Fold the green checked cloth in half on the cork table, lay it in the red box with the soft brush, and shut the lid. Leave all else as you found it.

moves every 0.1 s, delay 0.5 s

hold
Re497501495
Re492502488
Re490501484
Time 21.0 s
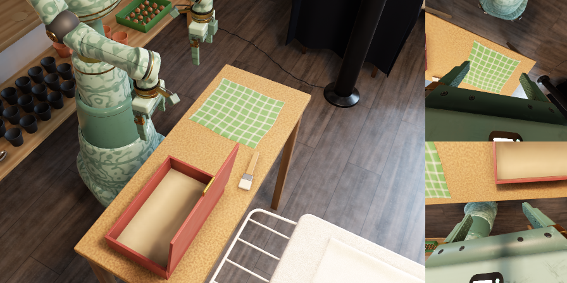C551 R460720450500600501467501406110e401666490 L495711519500600500533500594110e457656580

L499499500
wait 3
B502501499
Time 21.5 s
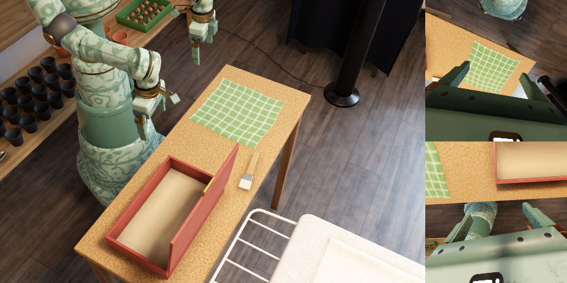C551 R461720450500600501467501406110e398666486 L495711519500600500533500594110e457656580

B506504495
B511507490
B516510486
B520513484
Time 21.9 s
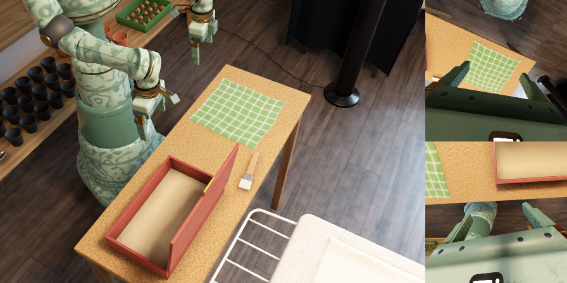C551 R460720450500600501467501406110e398666485 L495711519500600500533500594110e457656580

B524516481
R500499500 B526517478
B528518476
B529519475
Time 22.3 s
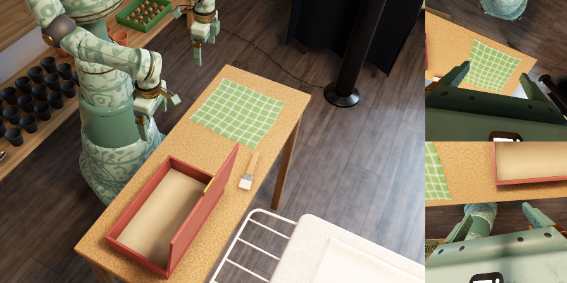C551 R462720449500600501465501406110e400666486 L498711517500600500535500594110e460656579

R500500500 B529519476
B528517477
B525516479
B521514482
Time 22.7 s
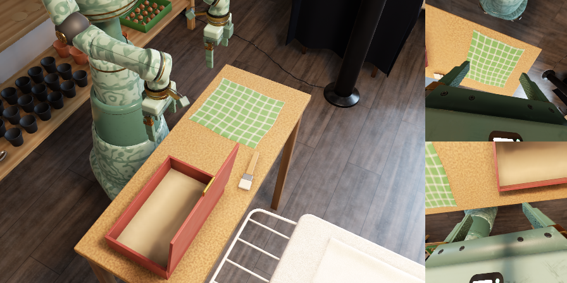C551 R468720448500600501459501409110e408666488 L508711514500600500541500591110e473656578

B518512485
B514509489
B508505493
hold
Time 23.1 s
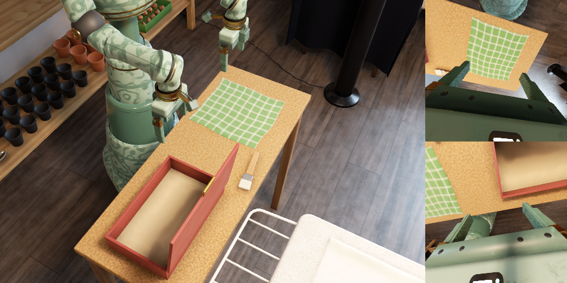C551 R476720446500600501452501412110e420666491 L521711509499600500548500588110e493656575

hold
hold
hold
hold
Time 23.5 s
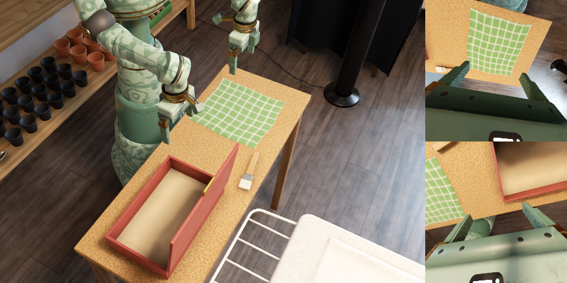C551 R480720445500600501449501414110e425666492 L527711506499600500551500586110e501656573

R509496504500494500460 L506497501500506500460
R517491507500488500460 L510494502500512500460
R522488509500484500460 L513492502500516500460
R525487510501482500470 L516491503500518501470
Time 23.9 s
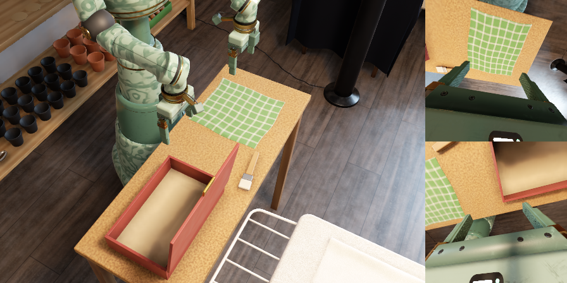C551 R479720445500600501449501414110e425666492 L526711506500600500551500586110e501656573

R526487511501481500500 L516491503500519501500
R526487511501481500500e513494487 L515491502500519501500
R525488511500482500500e513494487 L515491502500518500500
R524488510500481500500 L515491502499519500500
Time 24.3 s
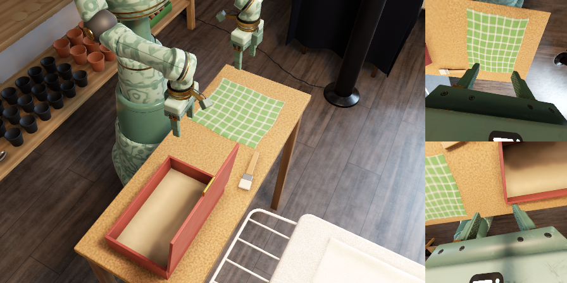C551 R484717447500600501460501408056e426666491 L529709506500600500561500579059e503655574

R524487510501481500500 L515492503500519500500
R524487511501481500500 L514492503500518501500
R524488511501482500500 L514491502500518501500
R524488510501481500500 L514491502500519500500
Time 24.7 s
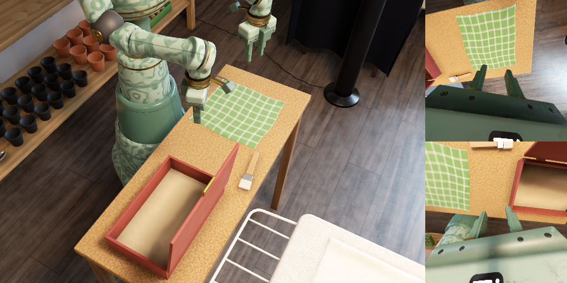C551 R495712452500600502487502401040e432664487 L536705507498600501581501559040e509652574

R523488510501481500500 L514492503500519500500
R523488510500481500500e518488492 L515491503499518500500
R524488510500482500500 L514491502500518501500
R524488510501482500500 L514491502500519501500
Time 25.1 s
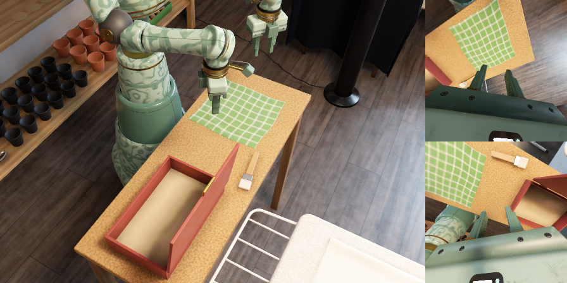C551 R507706457499600502519502402040e441659482 L544701508498600501595502530040e516648574

R524487510501481500500e523486504 L514492502500519500500
R524487511501481499500e523485506 L515492503500519500500
R525487511500482499500 L515491503500518500500
R525486510500481500500 L515490503499518500500
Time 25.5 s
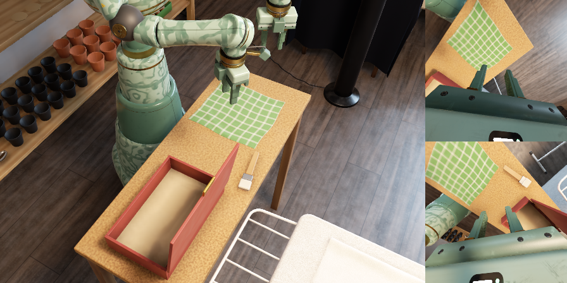C551 R518701461497600502546503411040e450654479 L550698509497600501600503503040e520644574

R525487511501482500500 L515491503499518501500
R523488510501484500500 L514492502500517501500
R517491507500488500500 L511494501500512500500
R510494505500493499500 L506496501500507500500
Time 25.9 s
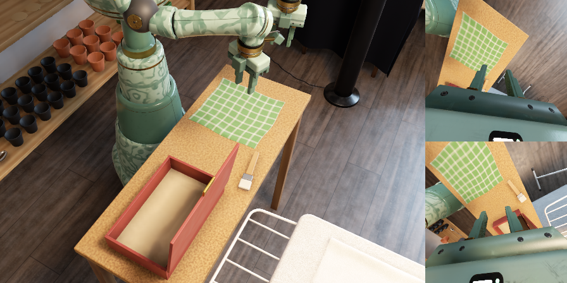C551 R527696465497600502567504426040e457649480 L556695510497600502597504477040e523641573

R504497502500497499500
hold
L499499500500500499500
hold
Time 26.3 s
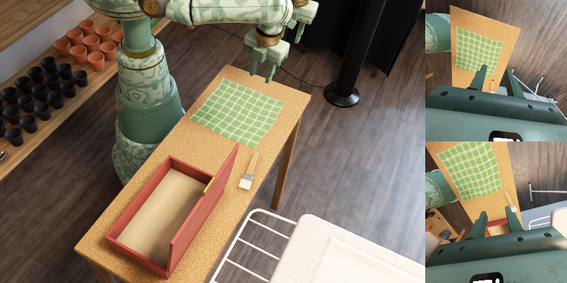C551 R538691470496600502585505447040e469637482 L563691511496600502588504452040e527635572

L500500500500500500500
hold
hold
L499499500
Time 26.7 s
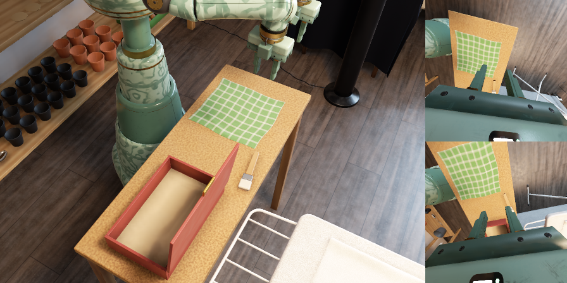C551 R539690470496600502586504449040e470636482 L563691511496600502586504450040e528635572

hold
R499500501 L499501501
R499504500e500505499 L500504501e500505500
R500509500e500510498 L500509500e500511500
R500514500e500515499 L500514500e500516500
R500518500e500519500 L500518500e500519500
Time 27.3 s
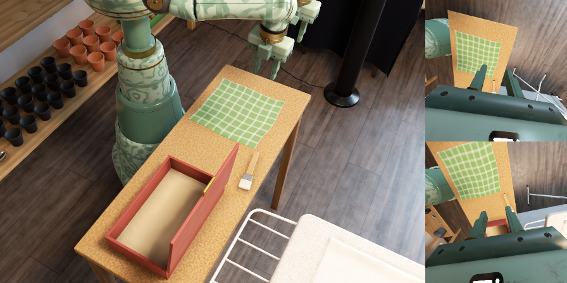C551 R539690470497600502586504449040e470637482 L563690511496600502586504449040e527635572

R500522501e500521500 L499522500e500521499
R499524501e500522501 L499525500e499523499
R499523500e500521501 L500523500e499522499
R500521500e501520500 L500520500e500521500
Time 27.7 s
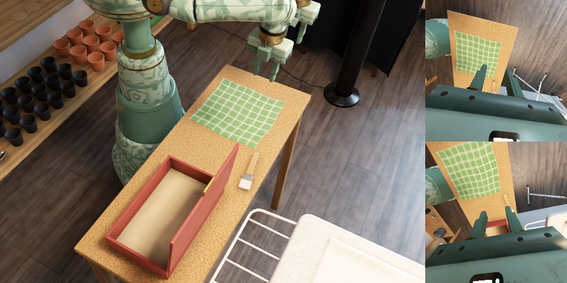C551 R539693470496600502586504449040e470641482 L563694511496600502586504449040e527639572

R500518501e501521499 L499518500e501521501
R500518501e500522499 L499519501e501522501
R499520500e500522499 L500520501e501522500
R499520500e500522499 L500519500e501521500
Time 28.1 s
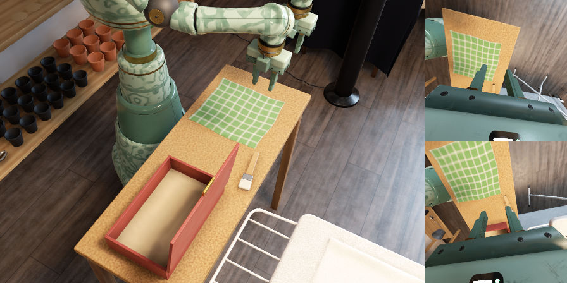C551 R539704470496600502586504449040e470650482 L563704511496600502586504450040e527648571

R500518500e500521499 L500518499e501521500
R500518500e501522498 L499518500e502522500
R500519500e501522498 L499519500e502522501
R499520500e500523499 L500520501e502522500
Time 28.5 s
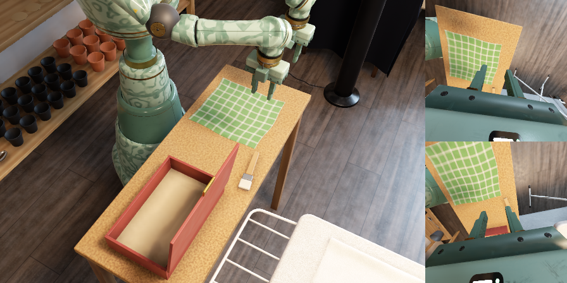C551 R539711470496600502586504449040e470657482 L563711511496600502586504449040e527655572

R499521500e500522499 L500520501e501522500
R499518500e501521498 L500518500e502521500
R500517500e501521498 L500518500e502521500
R500518500e501522498 L500518500e502522501
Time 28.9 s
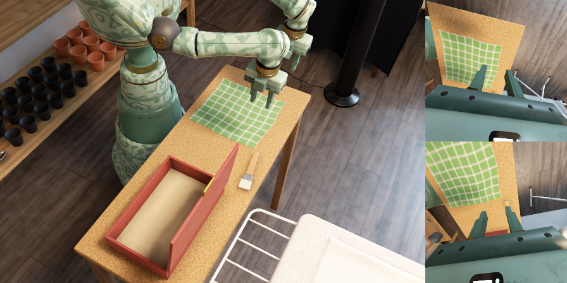C551 R539721470496600502586504449040e470669481 L563721511496600502586504450040e528667572

R499519500e501522498 L500519501e502522501
R499519500e501522498 L500519501e502522501
R500518500e501522498 L499518500e502522501
R500518500e501522498 L499518500e503522501
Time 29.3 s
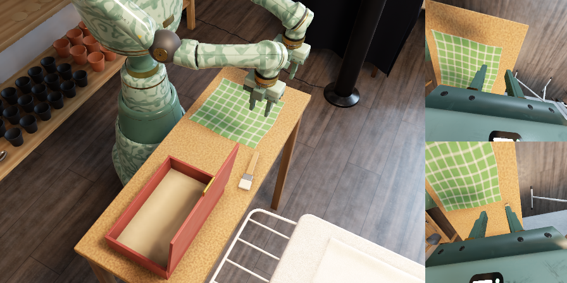C551 R539729470496600502586504449040e470679481 L563730511496600502586504449040e528677572

R499519501e501523498 L500519500e503522501
R499519501e500523497 L500518500e503522501
R500518500e501522497 L499517500e503522501
R500515500e501522496 L499515500e504521502
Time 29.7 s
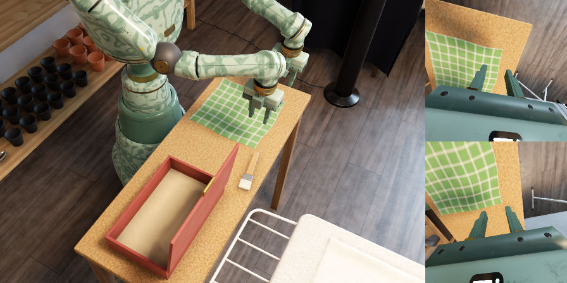C551 R539738470496600502586504449040e470688480 L563738512496600502586504449040e529686573

R499511500e501521494 L500512500e505520502
R500506500e501513496 L500506500e504512502
R500501500
L499499501
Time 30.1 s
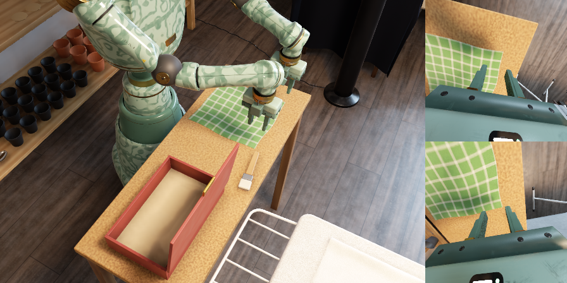C551 R539745470496600502586504449040e470696479 L563745511496600502586504449040e530694573

hold
hold
L500501500
R500506500 L500505499
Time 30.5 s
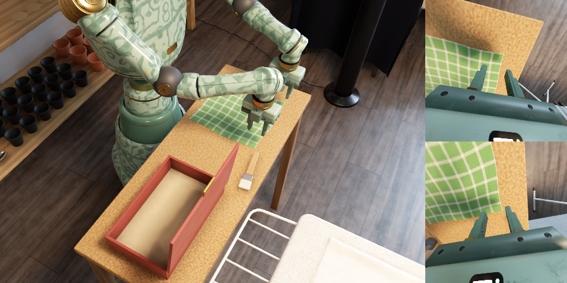C551 R540750470497600502586504449040e470704477 L563750511497600502586504449040e532701574

R501521499 L502520498
R502533498 L503533497
R501534498 L502534498
R500527499 L501526498
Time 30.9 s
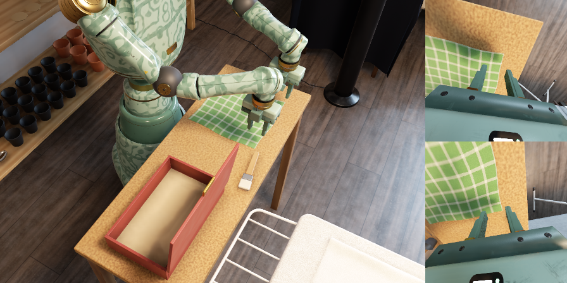C551 R539750470497600502586504449040e470704477 L563750511496600502586504449040e532701574

R499515501 L500515499
R499507501 L500506500
R499506500 L500505500
R499505501 L500504500
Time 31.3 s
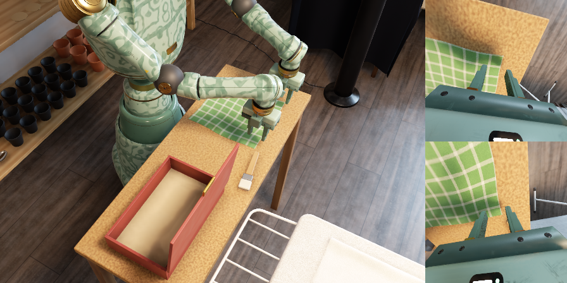C551 R540760469496600502586505449040e471704481 L564760510496600502586505450040e530702571

hold
hold
R497503502500499501489 L498503502500500501489
R495503503500499501478 L495502503500500501479
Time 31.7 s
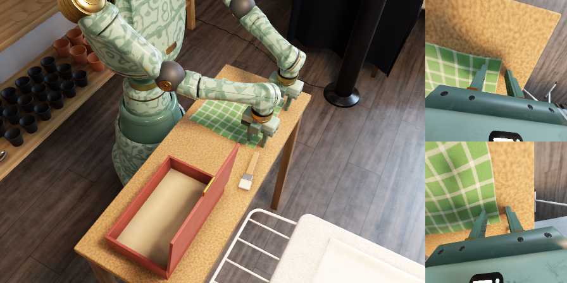C551 R540764469498600502586503449040e471704483 L564765510497600502586503449040e530701570

R493502504501500501500 L493502504
R493502503501500501491 L495502504500500500491
R493502503500500501500 L494502504
R493502503500500501495 L495502504500500500495
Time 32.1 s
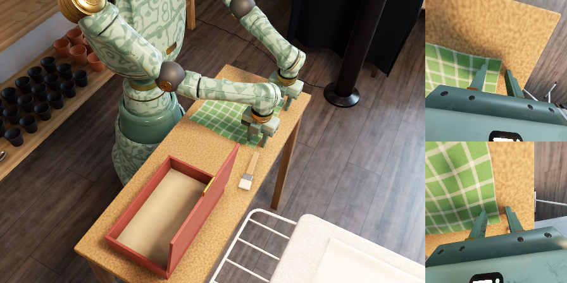C551 R540764469498600501586503449040e471705483 L564765510497600502586503449040e530702571

R493502503 L494502505
R494502503 L495501504
R495500502 L496500503
R496498501 L498498502
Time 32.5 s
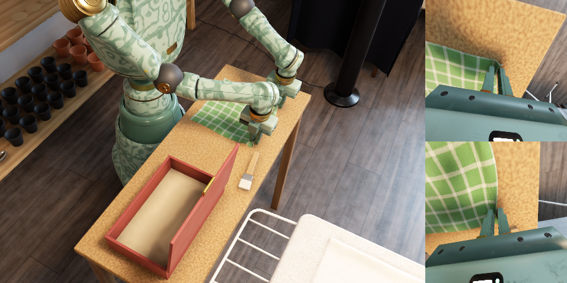C551 R538764471497600502586504450009e469707483 L562765511497600502586503449009e529704574

hold
hold
L500499501
hold
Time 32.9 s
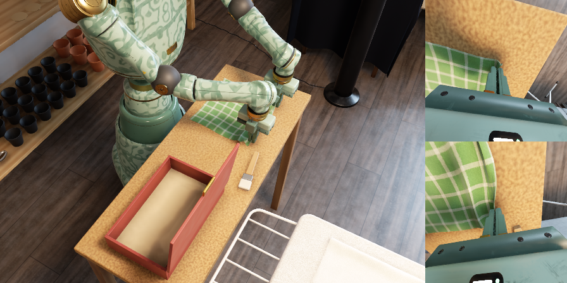C551 R537764472497600502586504450002e467709483 L561765512497600501586503449003e529705575

R499498500499500499500 L499498502
R494487503498501498500 L494487505500500498500
R488475507497501496500e481513492 L488474508499500496500
R481467510497500495500 L481467512498500495500
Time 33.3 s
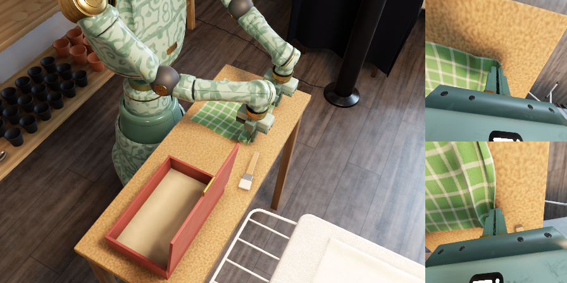C551 R536764472496600502586505450002e467709483 L560764513497600502586504449003e528705575

R476465514497500495500 L476465515497500495500
R473466516497500496500 L473466517497500496500
R470469519497500496500 L471469519498500496500
R467476521498500497500e479501472 L467476520499500497500e514493527
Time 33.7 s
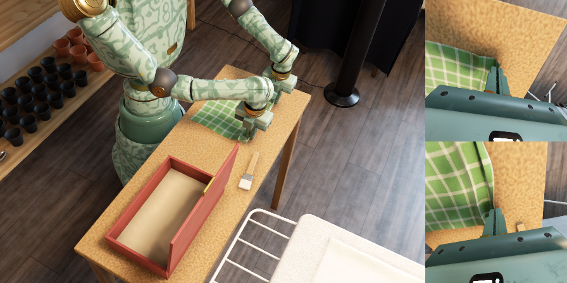C551 R534760473499600501586502449002e465711483 L558760514498600501586502449003e528706577

R464485522499500499500 L464484522500500498500e521485529
R462499522 L462499523e513490527
R462513523501500502500e474508494 L462513524501500502500e498502523
R463523522502500504500e471512505 L462523523502500504500e486511521
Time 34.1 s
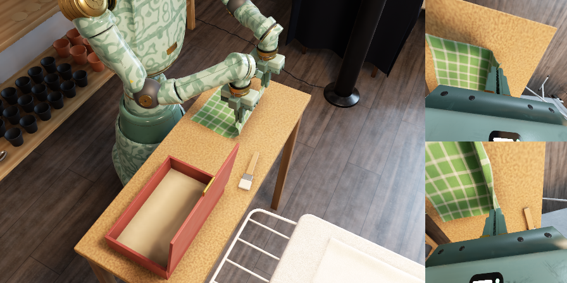C551 R522744480508600495586491449002e452716474 L546744521507600496586492450003e528711591

R466528520503500504500e468515516 L465528521503500505500e480515518
R470532517503500504500 L470532518503500505500
R475533515502500504500 L475532515502500504500
R482528511501500504500 L482527511502500503500
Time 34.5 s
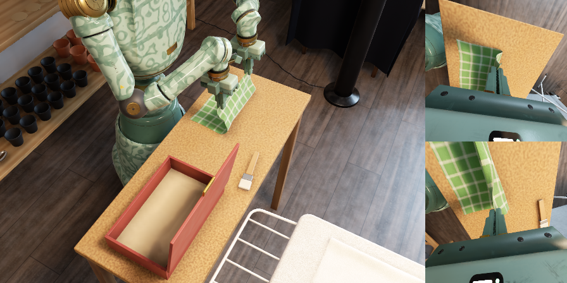C551 R506743490508599494586490449002e441718467 L531742531509600495586490450003e532708602

R489519507501500503500 L489519507502500502500
R495511502 L495511503
R498504500500500500538 L498505501500500501537
R499501500
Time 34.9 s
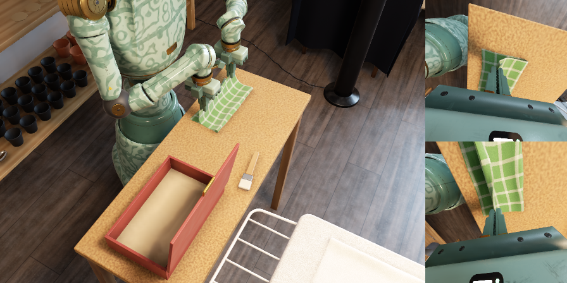C551 R494756498503600498586497449002e427725477 L517756538502600499586498450003e523714610

hold
hold
hold
hold
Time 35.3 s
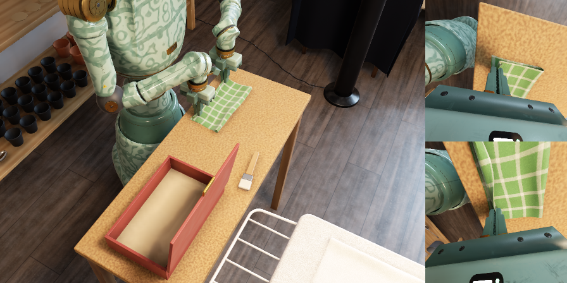C551 R491761499500600500586500449002e423727482 L514761540500600500586500449011e520716611

hold
hold
hold
hold
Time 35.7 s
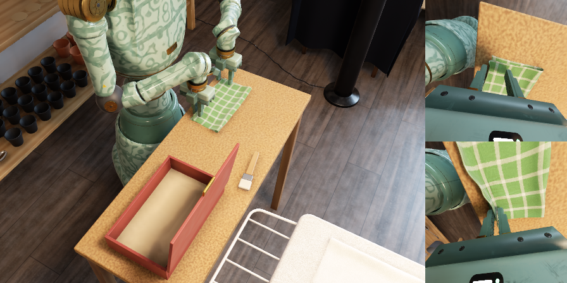C551 R491761499500600499586500449026e423727482 L514761540499600500586501450040e520716612

R502486499 L502486499
R507473497 L506474497
R519475490501500502500 L518476489501500501500
R532484483502499503500 L530485481502500502500e517491477
R538491480503499503500 L536492477502500502500e512493475
R536494481502500502500 L535496477501501502500e510493476
R528496486501500501500 L527497482e507494481
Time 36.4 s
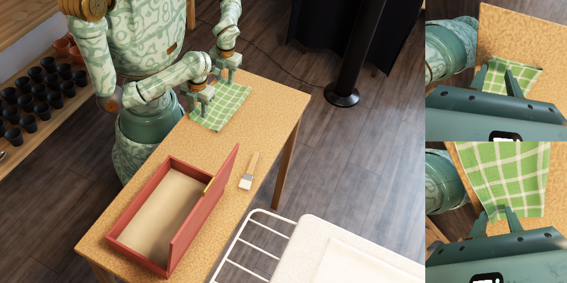C551 R491757499500600499586499449040e427725477 L515757540500600500586500450040e523714610

R519498490501500501500 L518498489500500501500e504496487
R509499495 L510499495
hold
hold
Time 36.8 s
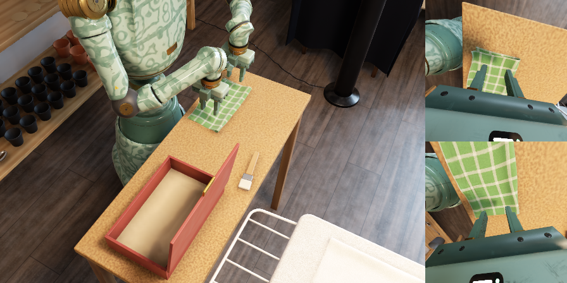C551 R505752492496600502586504450040e443720472 L528752532497600503586504450040e529710600

R500499500
R500502499 L499502500
R497515497500501500500 L500515499
R494528495 L500528498500501500500
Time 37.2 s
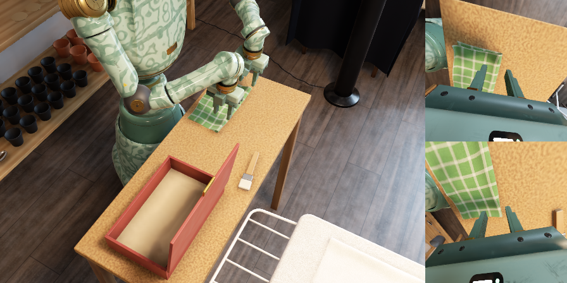C551 R512751488495600503586506450040e447718472 L535751528495600503586506449040e530709597

R495531496499501500500 L499531499
R497526498499502499500 L499526499500501500500
R499515499 L500514500
R499506500 L500501500
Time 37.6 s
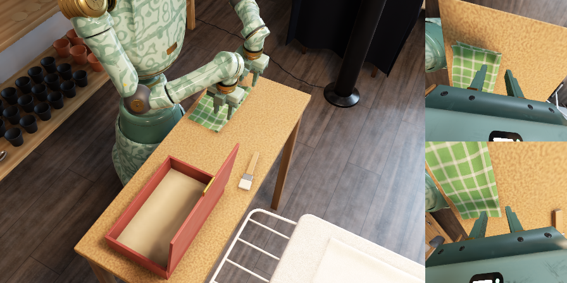C551 R512751488495600503586506450040e447718473 L535752528495600503586505449040e530709597

hold
hold
hold
hold
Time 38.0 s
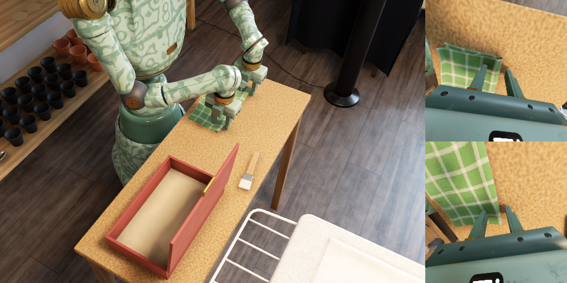C551 R510764486495600503585505447040e442723484 L535764527495600503585506448040e524714596

L500501500
L500502500
R500501500 L500502500
L500502500
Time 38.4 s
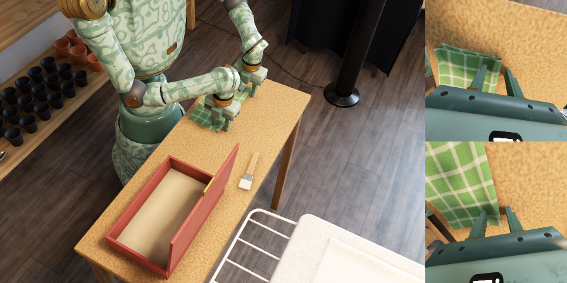C551 R510764486496600502585505447040e441723484 L535764527495600503585506448040e525714596

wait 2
R498501502500500500489 L498502502500500500489
R495501503500500500479 L496501503500500500479
R494501503 L494501504
R495502503500499501491 L495502504500500500491
R494501504 L494501504
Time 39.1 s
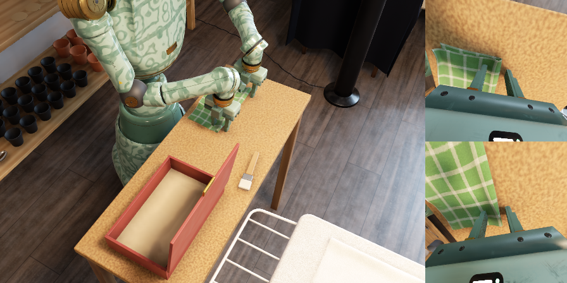C551 R510764486496600502585505447040e442723484 L535765527495600503585505448039e524714596

R492501505501500500494 L493502505500500500495
R492501504501500500494 L493501504500501500495
R494501503 L493503504501501501500
R497499502 L495502502
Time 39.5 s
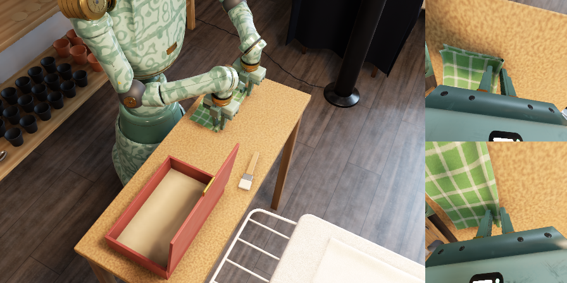C551 R509764487496600502585504447012e440724484 L534764528496600503585505448011e524714597

R498498500 L497500501
hold
R499500499
hold
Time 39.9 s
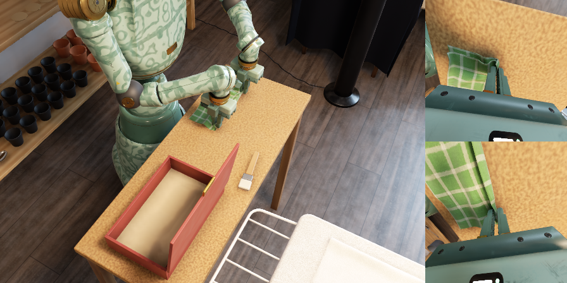C551 R507764489496600503585505448009e438724484 L531764529496600502585504447003e524714599

hold
R502487498497500497500 L502486499498500497500
R504472496496500494500 L504472497496499494500
R506460496495500492500e507491472 L506460496495499492500
